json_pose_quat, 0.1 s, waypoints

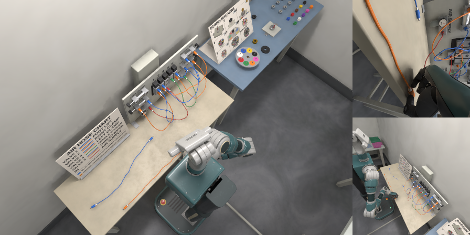R 219 -224 0, -2 -64 -77, 100 -4 1, 8, tips 17 30 106, 18 63 107, 6 43 74, -10 40 66, -21 39 60. Base. Camera -30 269 1702, 23 -31 -92, -73 -68 4
{"arm": {"position": [0.219, -0.224, 0.000], "rotation": [0.240, 0.680, 0.649, -0.242], "gripper": 0.008, "thumb": [0.017, 0.030, 0.106], "index": [0.018, 0.063, 0.107], "middle": [0.006, 0.043, 0.074], "ring": [-0.010, 0.040, 0.066], "little": [-0.021, 0.039, 0.060]}, "base": [0.000, 0.000, 0.000]}

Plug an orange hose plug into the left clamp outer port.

{"arm": {"position": [0.219, -0.225, -0.002], "rotation": [0.235, 0.680, 0.652, -0.240], "gripper": 0.003, "thumb": [0.018, 0.035, 0.107], "index": [0.018, 0.059, 0.108], "middle": [0.006, 0.044, 0.075]}}
